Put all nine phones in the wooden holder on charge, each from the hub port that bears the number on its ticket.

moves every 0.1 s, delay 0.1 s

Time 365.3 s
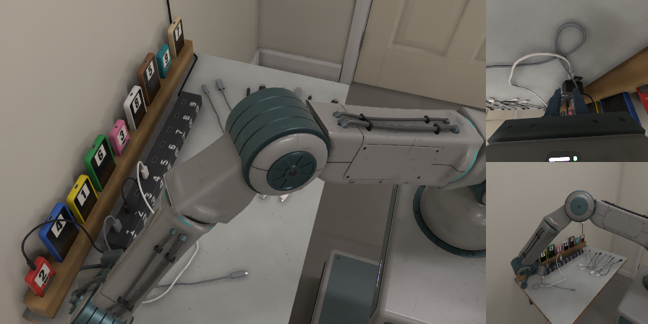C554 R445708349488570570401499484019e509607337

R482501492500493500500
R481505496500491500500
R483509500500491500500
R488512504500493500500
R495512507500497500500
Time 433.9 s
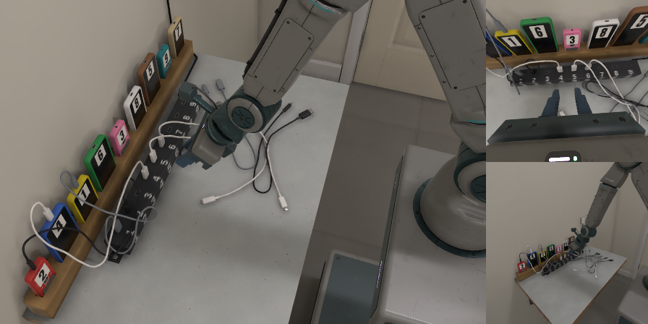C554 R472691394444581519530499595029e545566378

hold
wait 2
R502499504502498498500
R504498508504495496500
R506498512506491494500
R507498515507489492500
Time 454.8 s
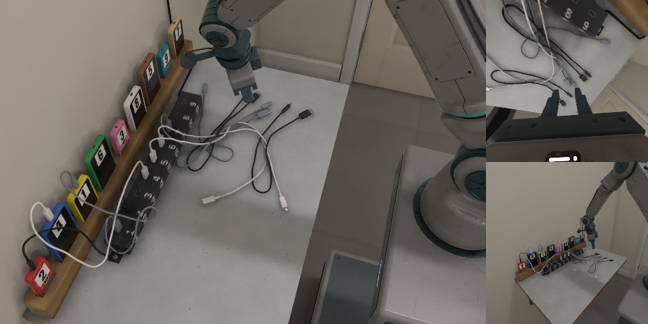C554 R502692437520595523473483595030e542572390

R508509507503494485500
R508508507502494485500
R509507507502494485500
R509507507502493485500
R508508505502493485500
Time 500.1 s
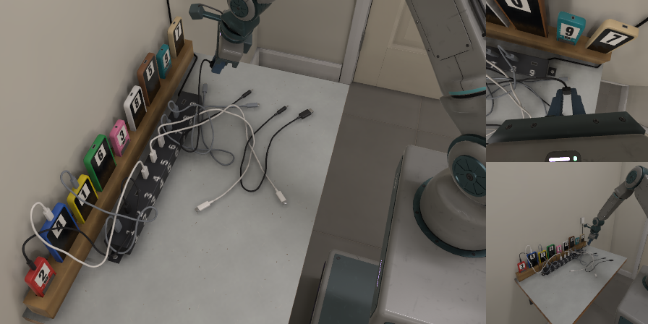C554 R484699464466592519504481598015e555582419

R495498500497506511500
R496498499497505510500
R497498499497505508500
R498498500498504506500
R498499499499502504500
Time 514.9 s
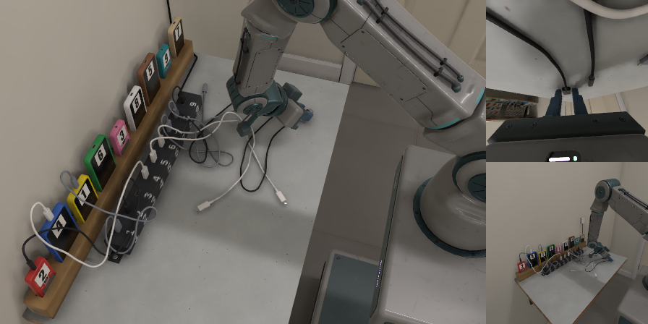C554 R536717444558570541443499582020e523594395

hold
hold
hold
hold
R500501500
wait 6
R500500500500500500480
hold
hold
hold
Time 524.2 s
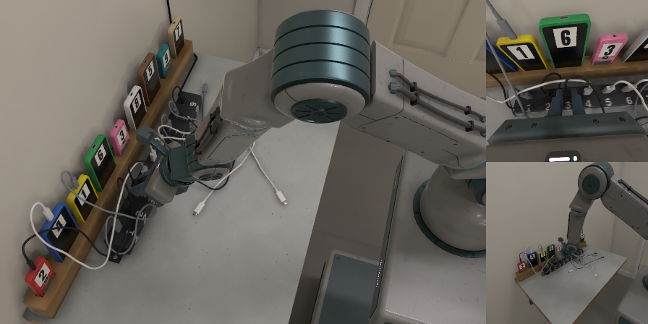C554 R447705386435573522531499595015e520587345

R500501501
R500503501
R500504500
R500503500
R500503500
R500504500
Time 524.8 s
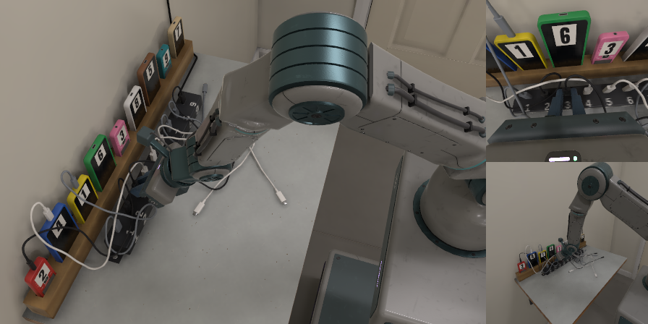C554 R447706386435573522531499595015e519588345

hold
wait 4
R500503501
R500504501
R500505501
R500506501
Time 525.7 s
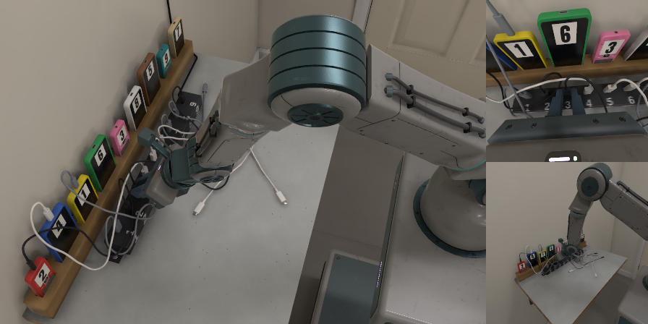C554 R447707386435572522530499595015e519588345

R501506501
hold
R501507500
hold
R501508500
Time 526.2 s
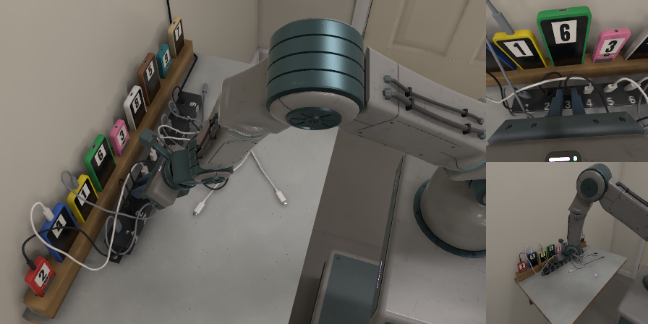C554 R447707386434572522531499595015e519589345

R501508500
hold
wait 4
R501504501
R501502501
R501501500
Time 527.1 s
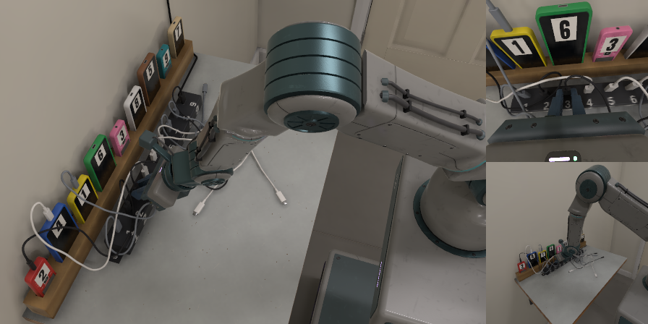C554 R447708386434572522531499595015e518590344

R501500500
hold
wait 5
R501499501
hold
hold
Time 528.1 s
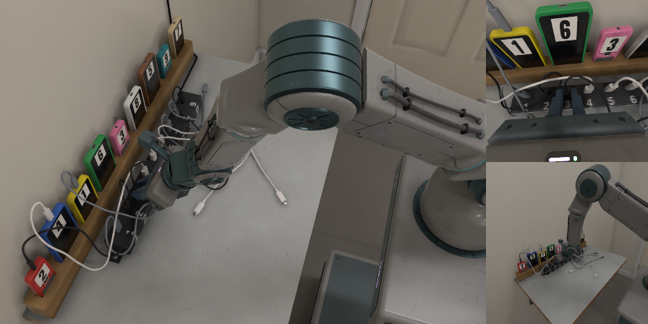C554 R447708386435573522531499595015e518589345

hold
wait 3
R501500501500500500514
R501500501500500500510
hold
hold
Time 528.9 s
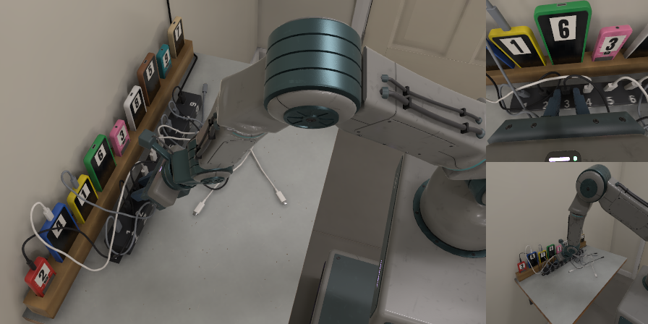C554 R448708386435573522530499595025e518589345

hold
hold
R505495498
R512491496500500499504
R518486495e513485494
R523484494499500498500
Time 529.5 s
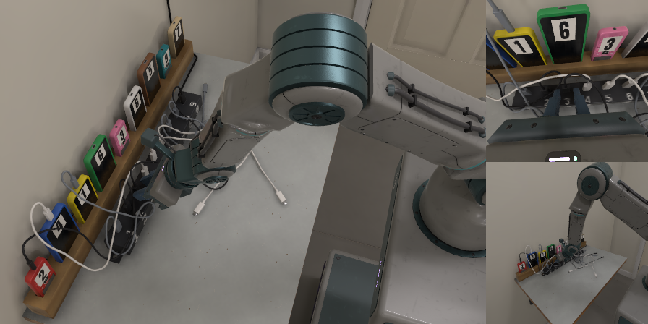C554 R450706385435573522530499595026e520587345

R524483492499500496500
R524483491498500494500
R523483491498500493500
R523482493498500493500
R521483493498500493500
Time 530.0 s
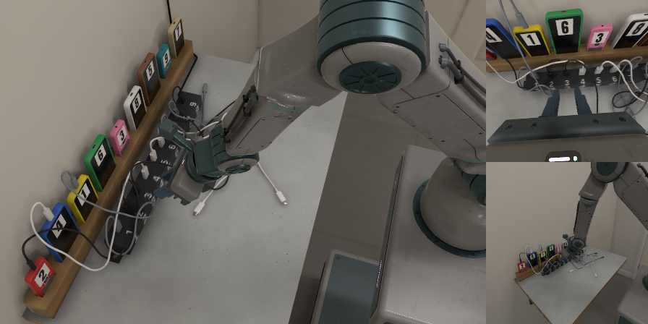C554 R463697381441579520531499595029e532574345

R517486495498500494500
R512490497499500495500
R508494498499500497500
R504497498
hold
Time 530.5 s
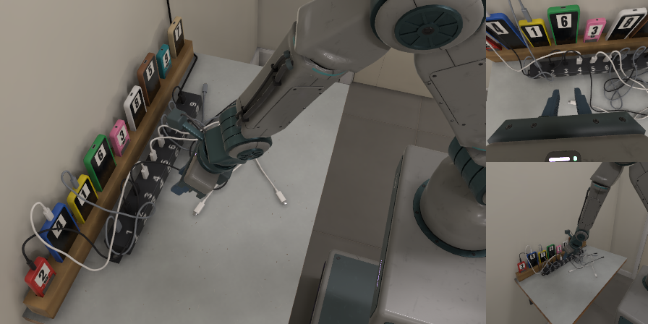C554 R471690379449584517530498595029e542566350

hold
R500501501498503498500
R501502501495505497500
R502502501492508497500
R503502500490511496500
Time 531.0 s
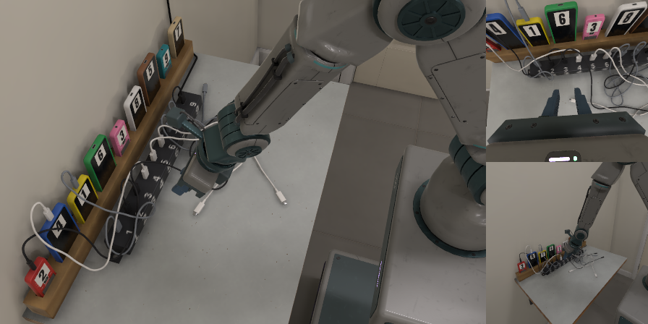C554 R471690378452586516534501594029e543565353

R503502500489511496500
R503502501489511496500
R504503501489511496500
R503503500488511496500
R503503500488511495500
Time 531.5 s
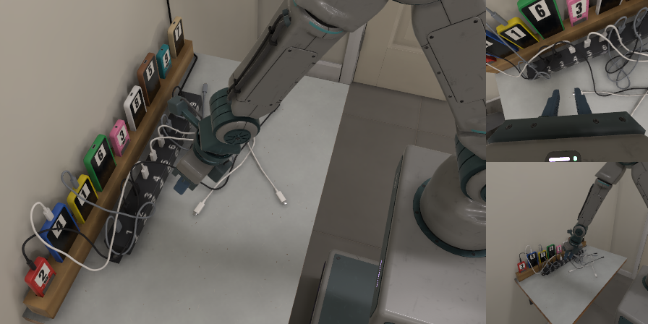C554 R473692379461592508553515583029e544565368

R503502501489512495500
R503501500489512496500
R503502499489511496500
R503502500489511495500
R503502500489511495503
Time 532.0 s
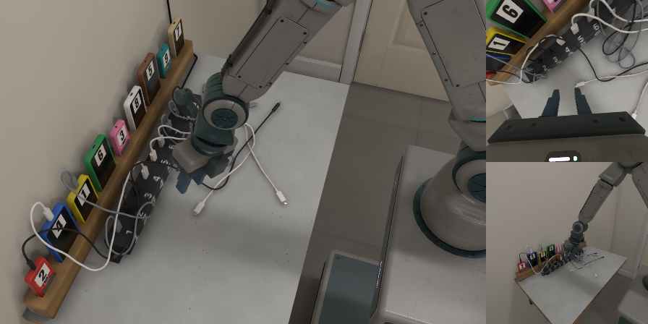C554 R475693379469595496571526565029e545567381

R503502500489511496500
R503502501489511496496
R502501500489512496500
R502501500489512496500e503508522
R502502500488511495500
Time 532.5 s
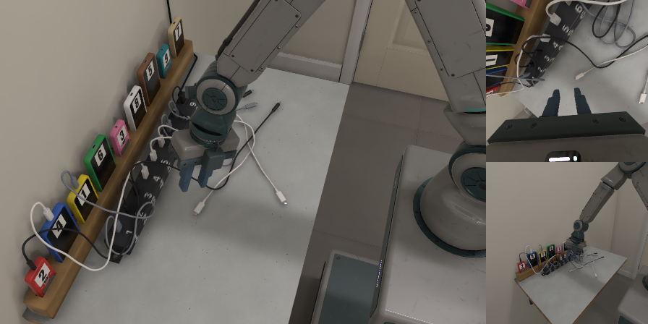C554 R476694379475595482585531542028e547570391

R502502501488511495500
R501502500489511496500
R501503499489511496500
R501504501489512496500
R501505501489512495500
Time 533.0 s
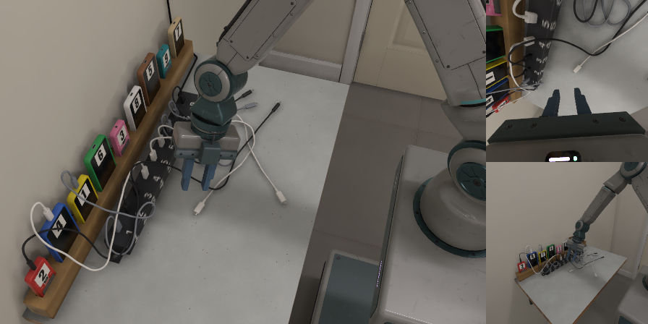C554 R477695379477592467594529516028e548574402

R500505501489511495500
R500506501489511496500
R500506502489511496500
R500506502489512496500
R500506501489512496500
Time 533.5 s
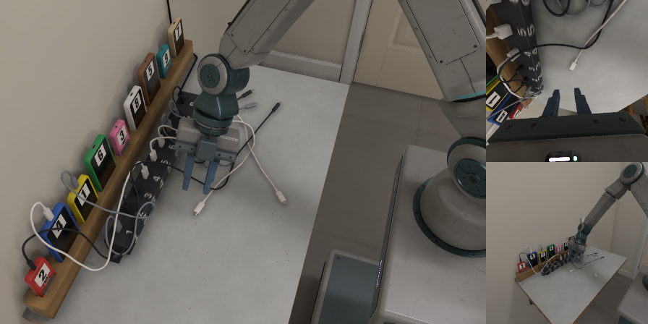C554 R477698379476585454597522490028e548581412

R500506501489511496500
R499505502489511495500
R499505502489511495500
R499506502489511496500
R499507502490511496500
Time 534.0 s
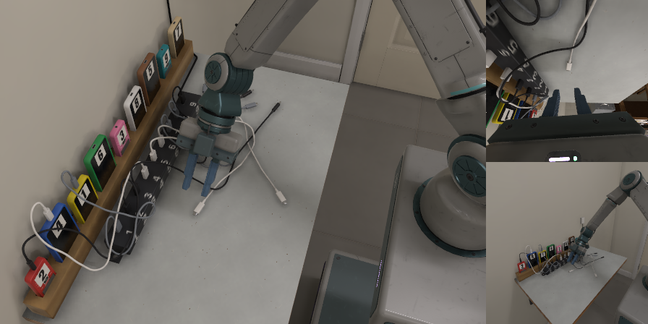C554 R477701380472577443593508466028e550588421

R499511501492508497500
R499515500495505498500
R499515500497503499500
R500512500499502500500
hold
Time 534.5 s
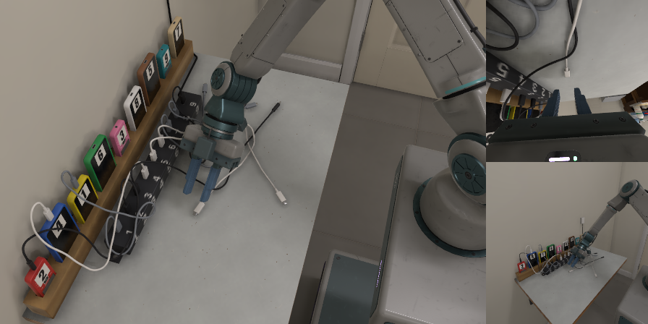C554 R476707381468571437588498453028e550597428

hold
R500500500
hold
R501501500500500500495
R502507499
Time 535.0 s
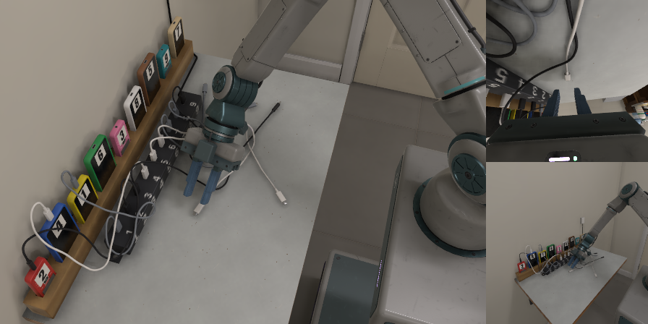C554 R476709381467570437588499452028e550599429

R503513499500500500495
R503515499
R501514500
R501508500
R500503500
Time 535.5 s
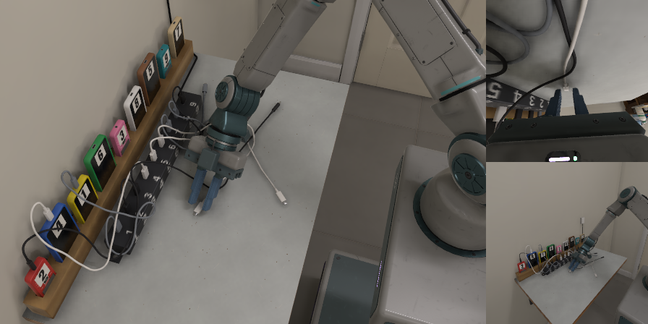C554 R478716380467570437588499452022e549604431

hold
hold
R499501500500500500495
R498503500
hold
R499502500
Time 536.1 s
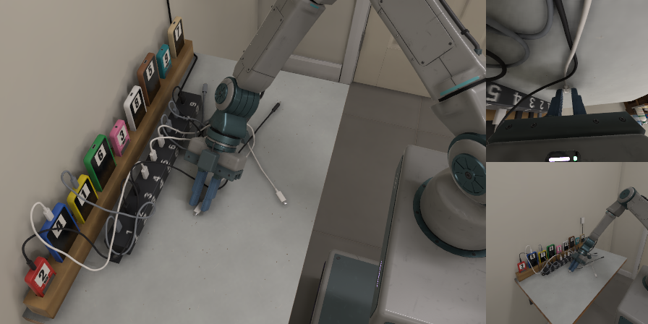C554 R477716380467570437588499452017e548605431

R500501500
hold
hold
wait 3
R500501500500500500483
hold
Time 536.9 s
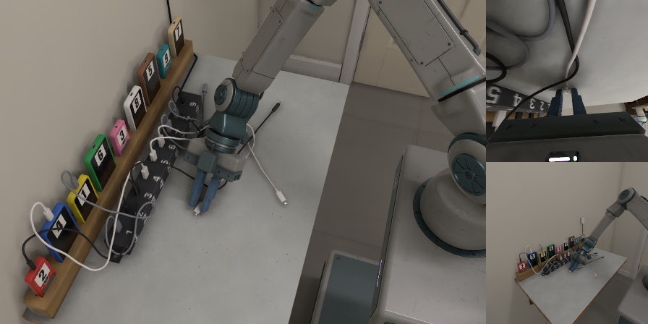C554 R477717380467570437588499452017e548605432

hold
hold
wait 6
R501491499502498501500
R501482498504496501500
R500476498507494502500
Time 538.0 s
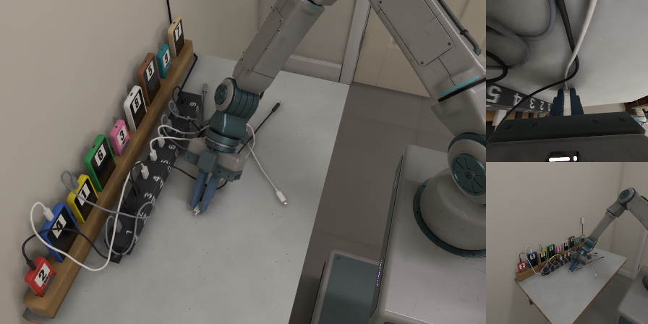C554 R477716380467571438588500453011e548604431

R498476499509492504500
R498480501510491505500
R498487501511490504500
R498491501512490504500
R498491502512490505500
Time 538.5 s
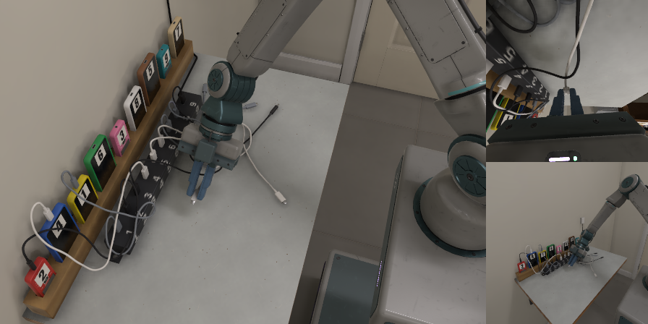C554 R477705380470579446594513468011e548590421

R498490503512490505500
R498491503511490504500
R497492502511490504500
R497491502512490505500
R497490502512490505500
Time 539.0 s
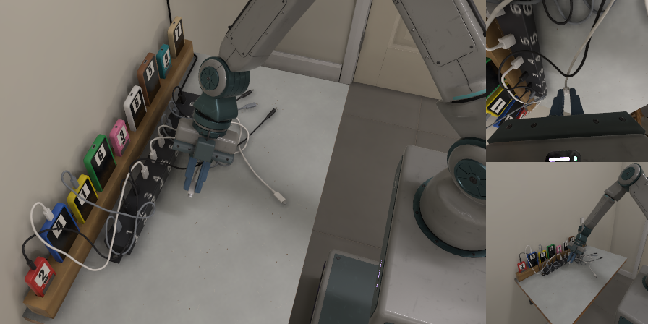C554 R475700381473587458596526490011e547581411

R497491503512491504500
R497492503511491504500
R497491502511490505500
R496490502512490505500
R494490502512490505500
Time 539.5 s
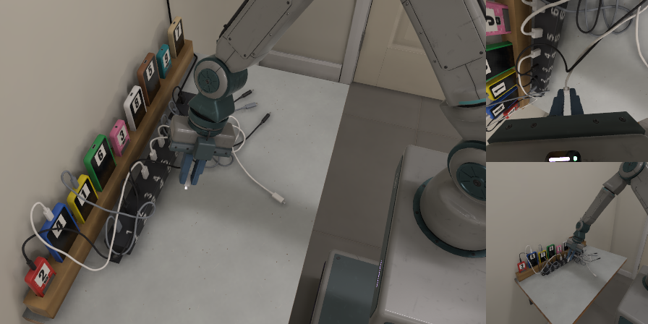C554 R474695383471592473593534514011e547574401

R493491502512490504500
R493492503512490504500
R493491502512490505500
R493491502511490505500
R493491502511491505500
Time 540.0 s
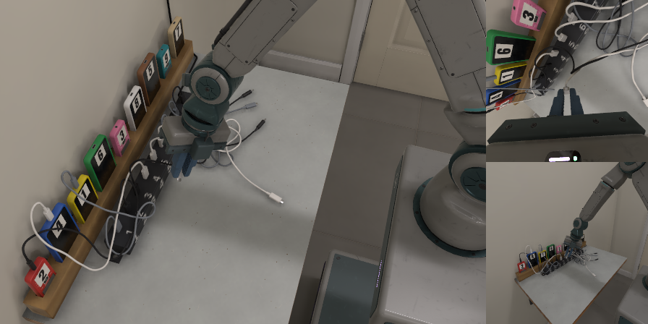C554 R470690384467593488585536540011e547569390

R493491502512491505500
R493491502512490505500
R492491502512490504500
R493491503511490504500
R493490502511490505500
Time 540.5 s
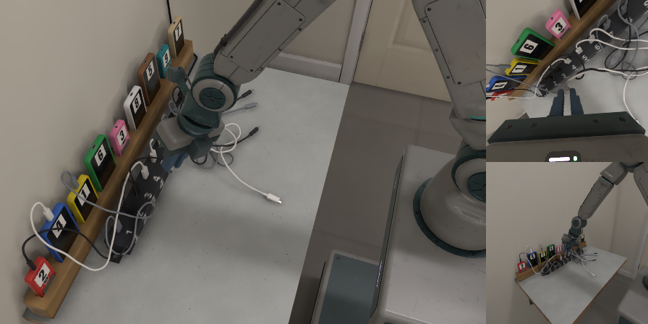C554 R466685385460591501572531562011e547565380

R493490503512490505500
R491491503512491505500
R489490502512491505500
R488489503512490505500
R485488503512490504500
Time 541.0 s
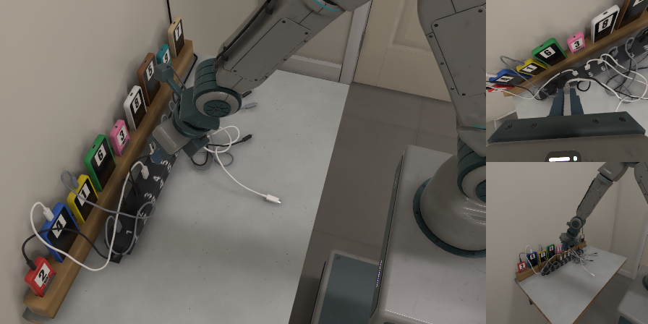C554 R461680387450586512556522580011e547563369

R483488503512490504500
R482488503511490505500
R483487503511491505500
R485488502510492504500
R487491501509493504500
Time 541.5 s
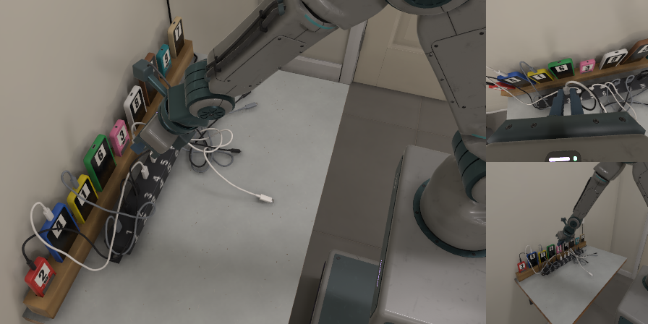C554 R452674388440578519539507592011e545564360

R491494502507495503500
R494495501504496502500
R497497500502498501500
hold
hold
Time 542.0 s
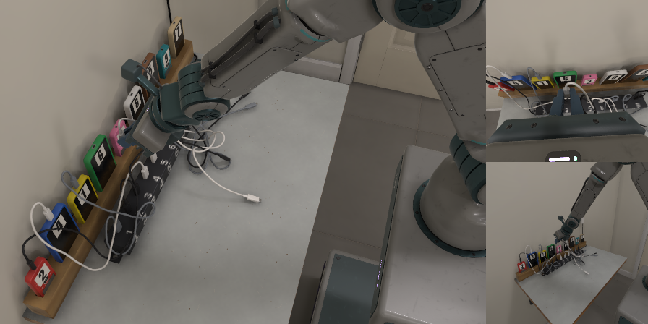C554 R448670389435573522530499595011e543565355

hold
hold
hold
hold
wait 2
R495500501
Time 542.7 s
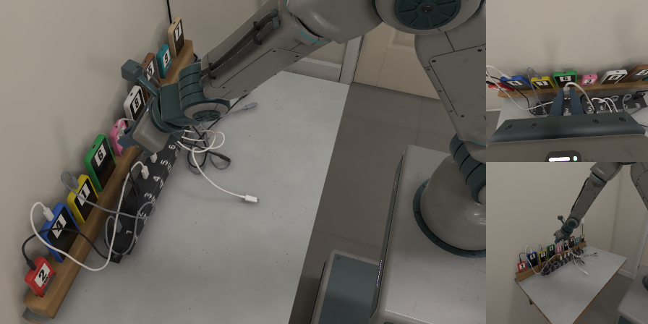C554 R448670389435573522531499595011e543565355

R490501502
R484503504
R480503505
R478504505
R478505504
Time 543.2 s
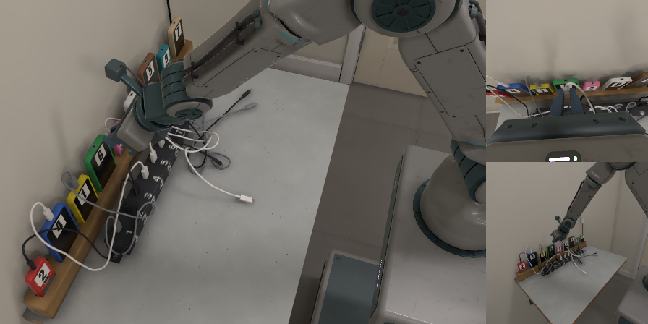C554 R440671390435573522531499595011e539567357

R482507503
R486508503
R491506503
R495504502
R498502501
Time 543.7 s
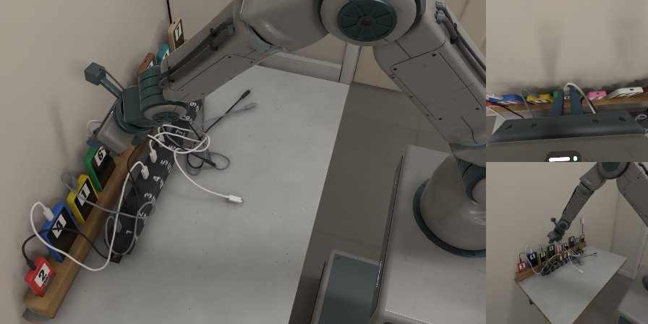C554 R432675392435573522531499595011e532573360

hold
hold
R500500500
hold
R499501501
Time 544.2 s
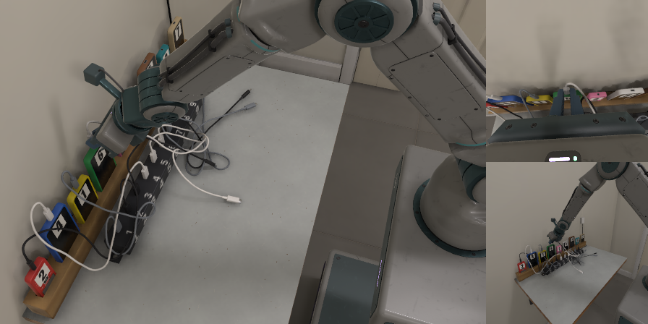C554 R432676392435573522531499595011e532573360

R499502501
R499502501
R500502500
R500503500
R500503500
